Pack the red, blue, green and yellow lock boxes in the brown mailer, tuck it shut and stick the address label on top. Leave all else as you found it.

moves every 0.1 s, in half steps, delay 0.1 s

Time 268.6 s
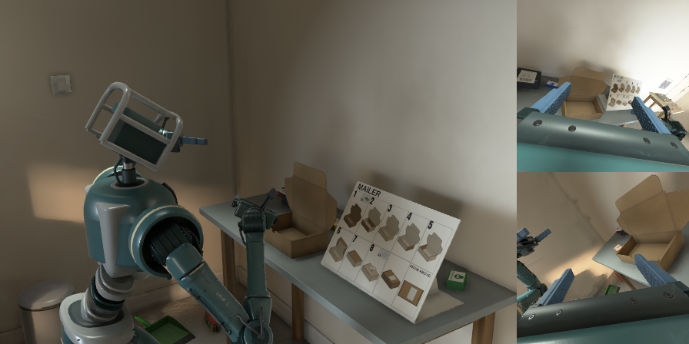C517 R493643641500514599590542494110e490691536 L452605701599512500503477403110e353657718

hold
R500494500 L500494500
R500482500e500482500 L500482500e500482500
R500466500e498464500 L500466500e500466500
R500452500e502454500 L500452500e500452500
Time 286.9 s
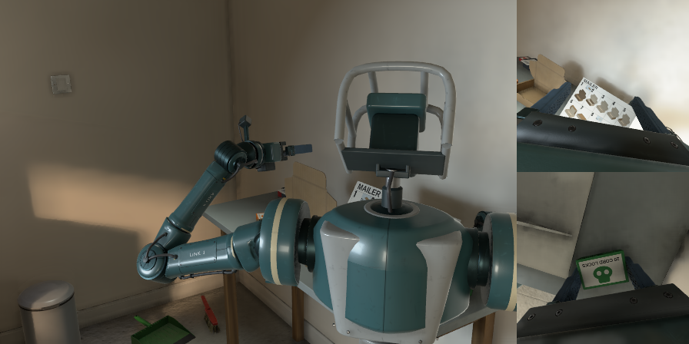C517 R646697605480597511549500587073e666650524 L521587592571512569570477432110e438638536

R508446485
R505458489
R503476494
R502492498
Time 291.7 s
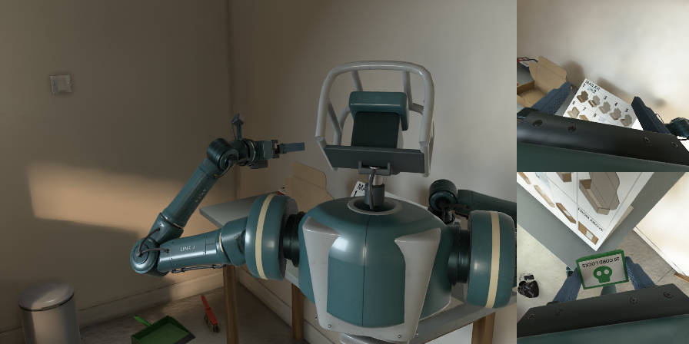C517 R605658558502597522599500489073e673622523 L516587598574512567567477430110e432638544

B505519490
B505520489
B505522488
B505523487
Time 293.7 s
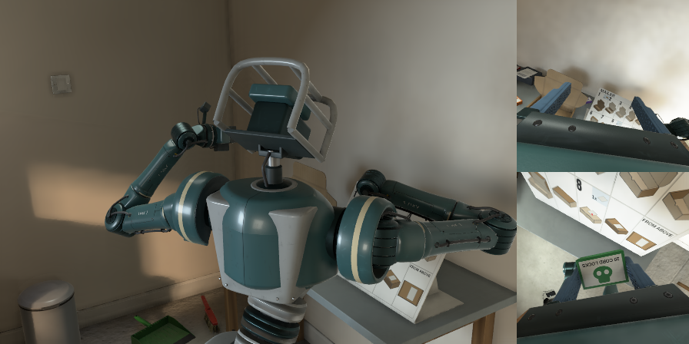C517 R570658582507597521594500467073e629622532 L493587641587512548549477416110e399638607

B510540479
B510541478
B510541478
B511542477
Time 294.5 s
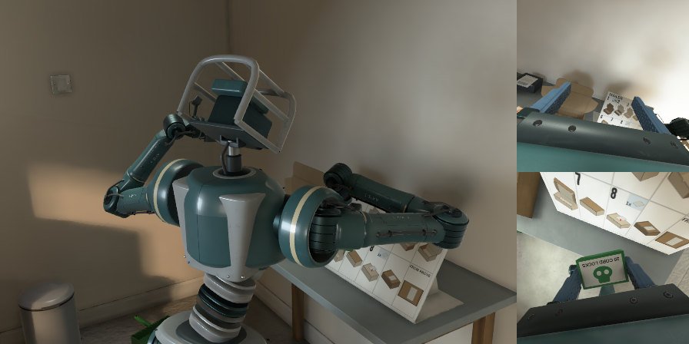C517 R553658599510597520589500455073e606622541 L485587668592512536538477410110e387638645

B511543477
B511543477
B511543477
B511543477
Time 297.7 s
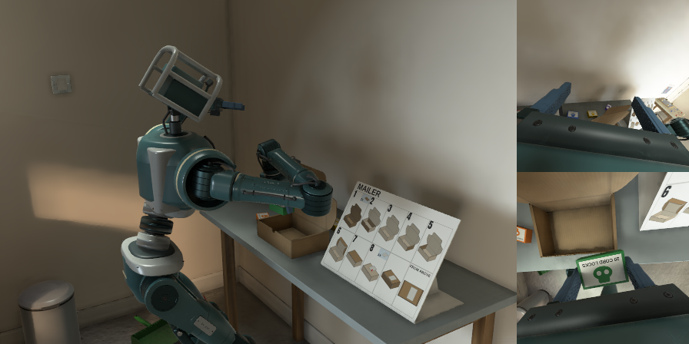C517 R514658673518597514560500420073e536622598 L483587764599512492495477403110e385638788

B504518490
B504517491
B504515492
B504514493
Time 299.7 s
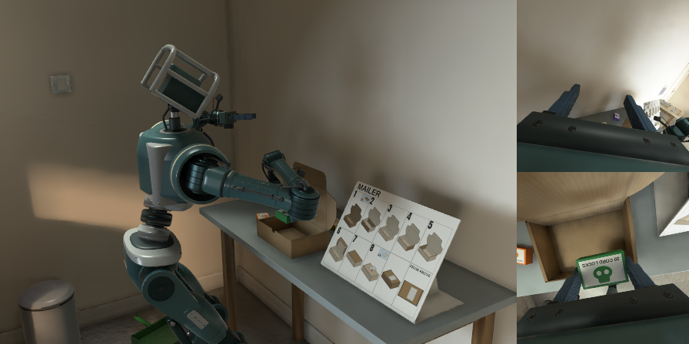C517 R521674686519598511551500414073e527629607 L494602784599494484484487402076e392660794

R525598513 L579608495523522497500
R509594505 L583604478525526507500
R502578500 L585598462528528517500
R500554500502500500514 L587592450529530526500
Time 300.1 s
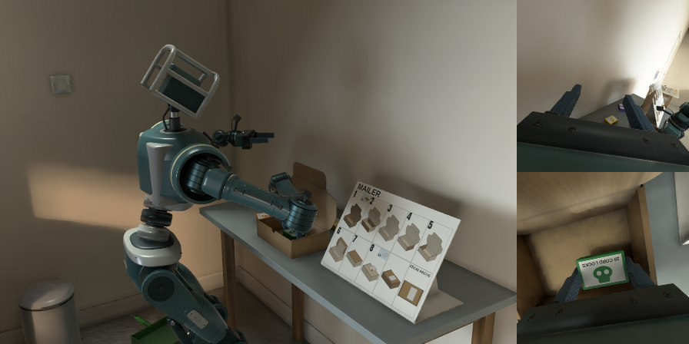C517 R525694688520597510549499413073e525638608 L511624781594496467467503406076e397669788

R500528500502500500511 L586588442528532532500
L584586438528532536500e597472534
L582584437530532538500e610476519
R498494500 L580582437530532538500e622474507
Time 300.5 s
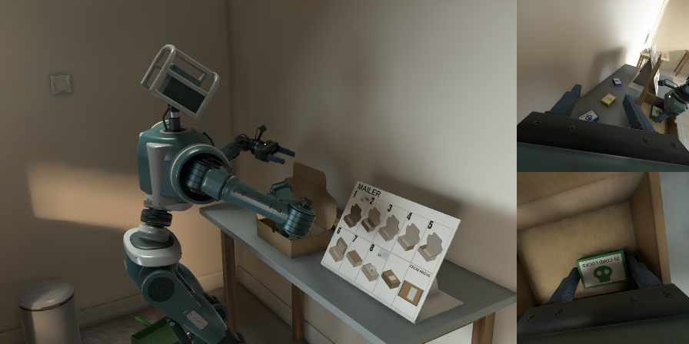C517 R525699688520597511549500413084e524642607 L529643767582524448445512417076e413664794

R498472500e508482501 L580582439530530538500e626472493
R498446498 L580582441530530538500
R498424498 L580580441530532538500
R496416498 L579578443530532536500
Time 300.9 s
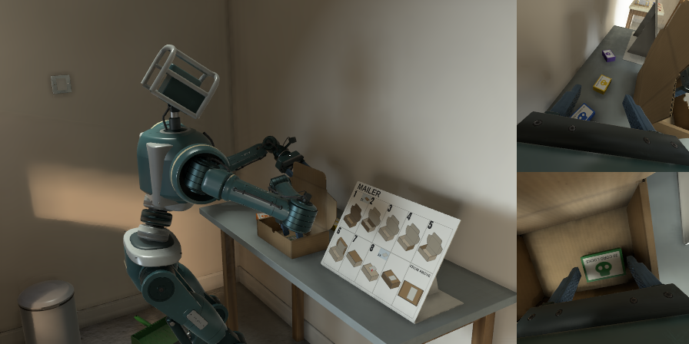C517 R525692688520597511549500413084e525638607 L545661754559555440424511435076e439659792

R496420498 L575574447528530534500
R496434498 L568568452526526531500
R498460500 L553552462521520527500
L537538474516514520500
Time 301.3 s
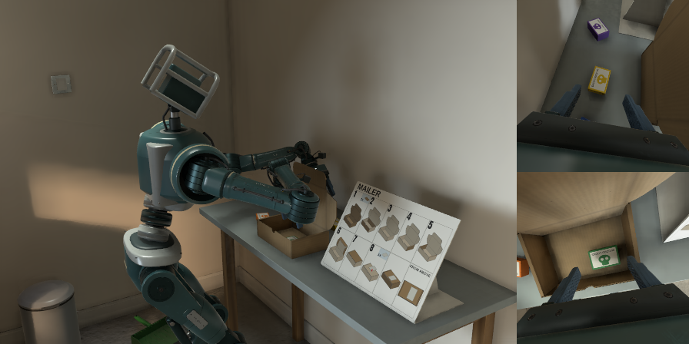C517 R524676687520597511549500413084e527632608 L560677742531577444411503455076e466649779

L520520488511508511500
hold
hold
hold
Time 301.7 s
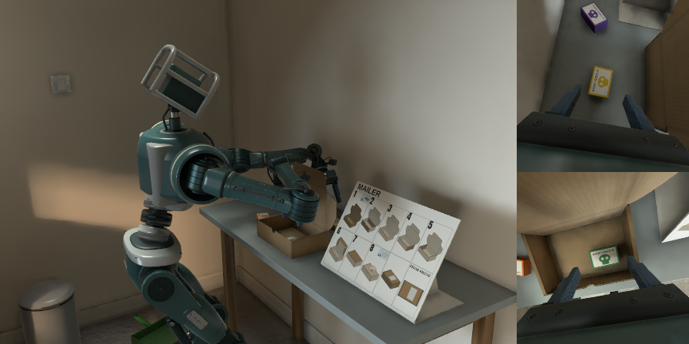C517 R524676687520597511549500413084e527631608 L564680739523582448408500460076e476641770

hold
R500500498
R500496496498496500460 L502510498
R503488492496488502460 L507530493
R508476485494476501460 L510552487
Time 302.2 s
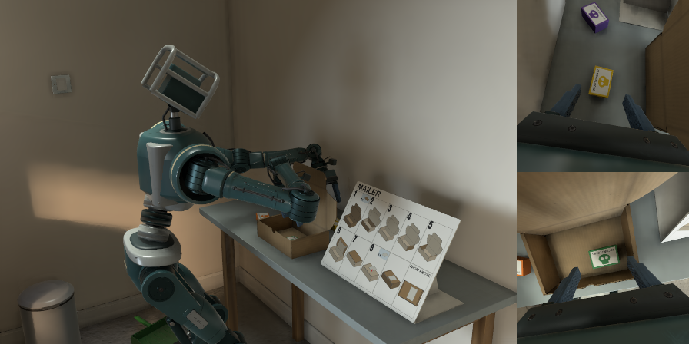C517 R524675687520597511550500413081e527631608 L564681739523582448409500460076e476642770

R515464478492464501461 L512568483
R515454472490454501500 L511570479
R520448466490446503500 L511560479
R520446464488444503500 L508540483500500500467
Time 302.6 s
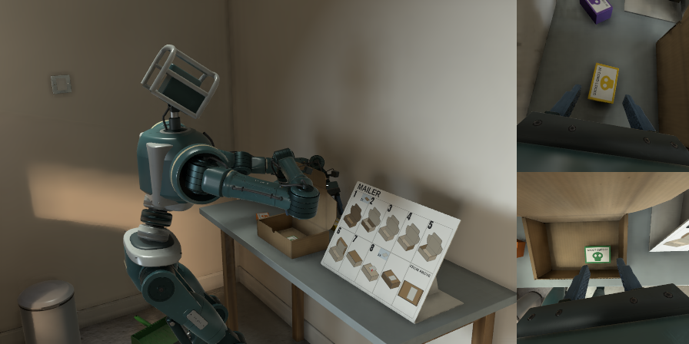C517 R527668683516598510569496428045e527626604 L566693736523582448408500460076e478644764

R522446466488442503500
R526450471486442502500
R531454476486442502500 L500500502
R538460482486442502500
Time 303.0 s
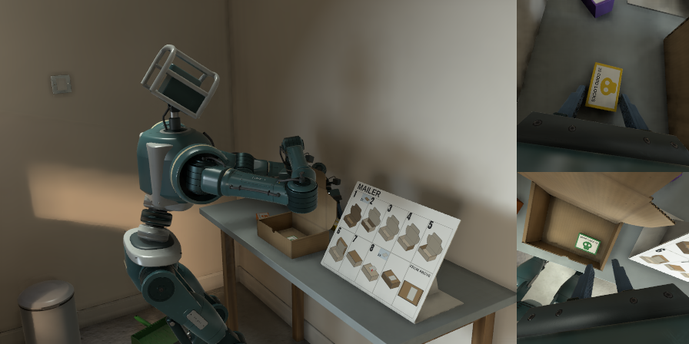C517 R531657676510599507592493462033e526619599 L567698734523582447408500460057e480643760

R544464487488442503500e505472511
R551470496488442503500e506460515 L500492500e500502500
R560476503486442502500e509460525 L502472500e498502500
R565484512488444503500e510460535 L502448500e496492518
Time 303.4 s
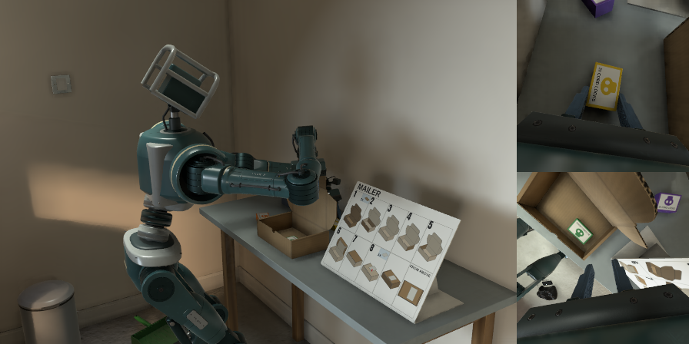C517 R540650673506600501600494503033e527613600 L567698734523582448408500460049e480644760

R566492520488448503500e511470542 L500426500
R562496522490456501500e511482544 L500420502
R550500520492466499500 L500430500
R533502512496478500500 L500452500
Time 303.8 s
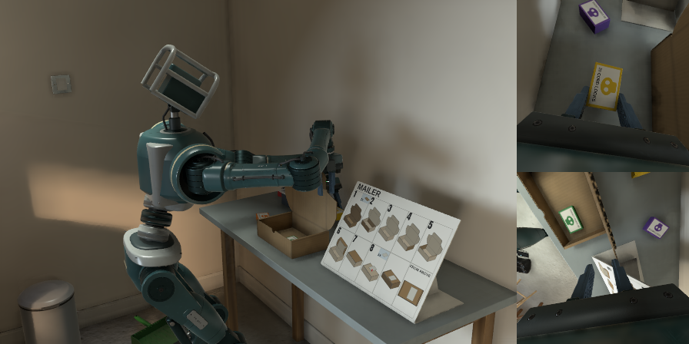C517 R554647676504600494592499539033e529607609 L567684734523582448408500460049e479641764

R515502506 L500478500
L500494500
hold
hold
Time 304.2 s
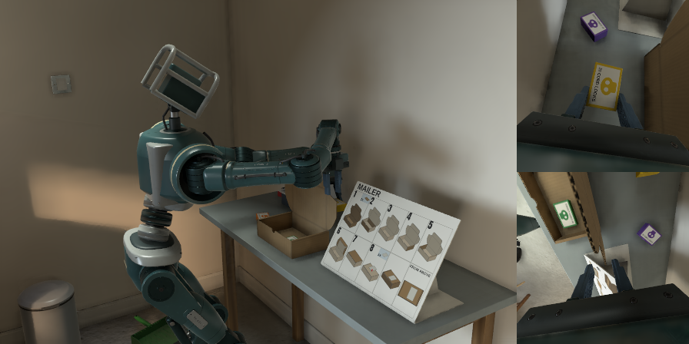C517 R558648677504600493588500548033e530607612 L567678734523582448408500460049e479639765

R500500500500498500500 L480498520500492502500
L457494541500484504500
L430492566499474506500
L412488578497466510500
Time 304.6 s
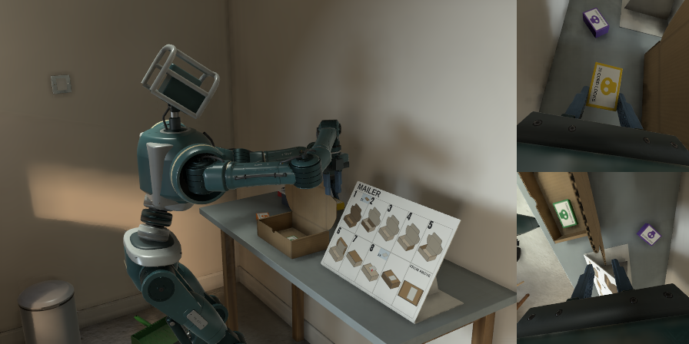C517 R558648677505600493587500549033e530607612 L563678738525582449411499455049e475642772

L399486585497462512500e395540584
L393484582499460510500
L389480569501458508500
L383472554501454506500
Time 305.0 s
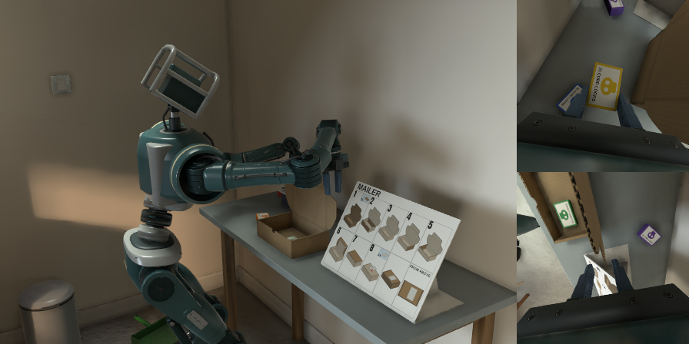C517 R558648677505600493587500549033e530607612 L544675755533583456426493433049e454651790

L380466530502452502500
L382460508504450498500
L389460485506452497500
L403464468507452495500e432488516
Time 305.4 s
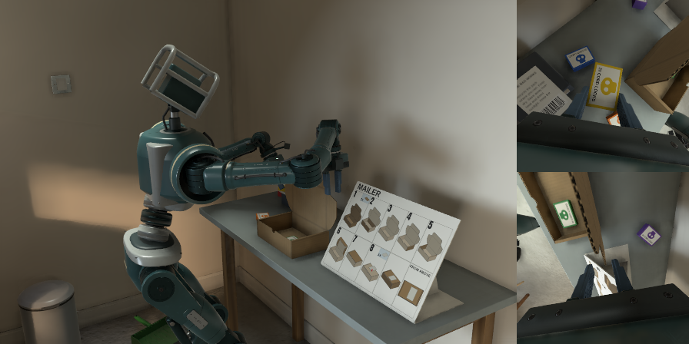C517 R558648677505600493587500549033e530607612 L519668763545584471454494412049e429650802

L424474445507450495500e480508498
L447488425504446497500
L479504403502446496500e602546454
L509516390502446498500e653530438
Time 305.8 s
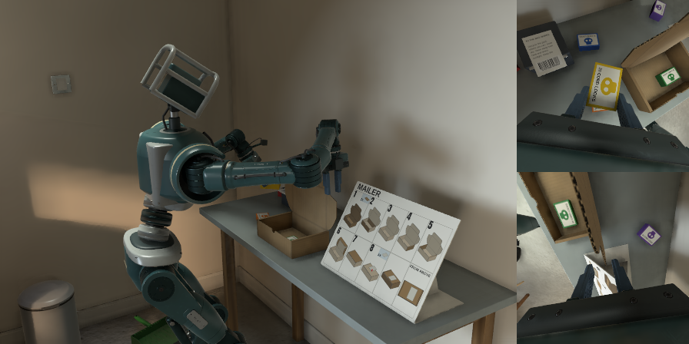C517 R558648677505600493587500549033e530607612 L502663752555583493488499401049e423651803

L532524383502450498500e672502426
L542530382500454498500e664478413
L542534382500456498500e649464403
L540532386500458500500e635444399
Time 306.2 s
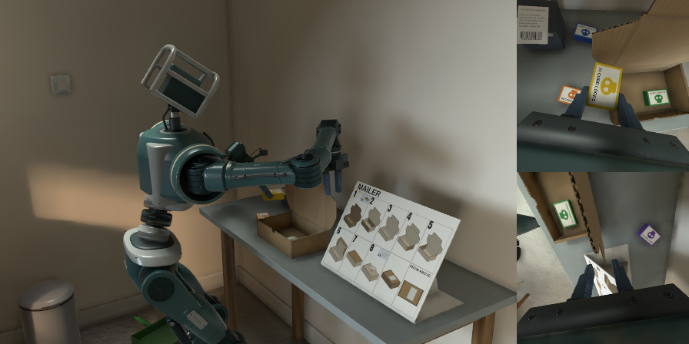C517 R558648677505600493587500549033e530607612 L506667729555582514524500403049e455653787

L533526407498464500500e603440412
L524520430498474500500e567454431
L512512463498486500500e531478461
L504504486
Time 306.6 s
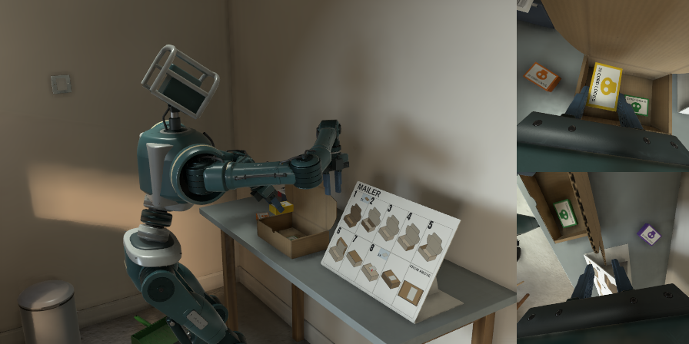C517 R558648677505600493587500549033e530607612 L512673710550582528548501412049e477643768

hold
hold
L502528498e501492506
L504558498e505480509
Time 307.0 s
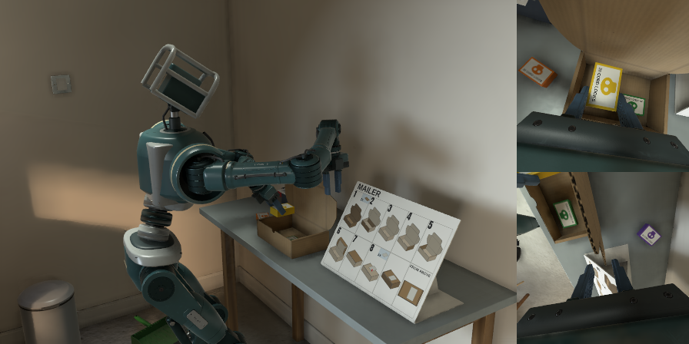C517 R558648677505600493587500549033e530607612 L513674708550582529550500413049e478642766

L504584498e507474507
L504592498e510474501
L502580498498502500500e509482495
L500558500498502500514e507488495
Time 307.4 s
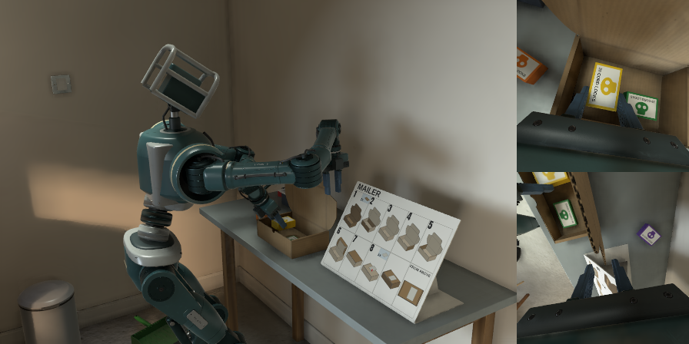C517 R558648677505600493587499549033e530607612 L514689708550582529550500413049e479637767

L500530500500500500510e507488495
L498510500500500500500e502496496
hold
L500494500
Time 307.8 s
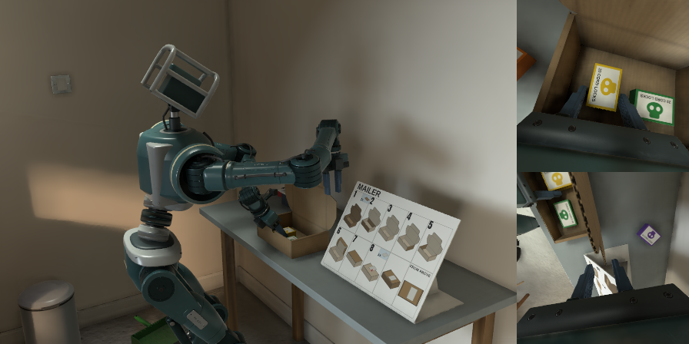C517 R558648677505600493587500549033e530607612 L513697708550582528549500413059e481635765

L500472500e506478503
L500444500e514446504
L500418504e513428512
L496406516498502502500
